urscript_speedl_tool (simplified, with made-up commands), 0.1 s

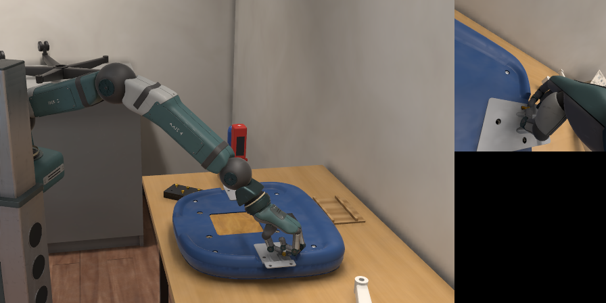R 156 718 1251, 6 100 -2, 94 -6 -34, 0, tips 18 34 106, 19 55 108, 7 43 70. Base. Camera 787, 1 34 94, 100 -3 0

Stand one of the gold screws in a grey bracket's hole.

speedl(in_tool([0.000, 0.002, -0.030, 0.00, 0.00, 0.00]), a=5)
rq_move(255)
set_thumb([0.000, 0.000, 0.000])
set_index([0.000, 0.000, 0.000])
set_middle([0.000, 0.000, 0.000])
set_base([0.000, 0.000, 0.00])
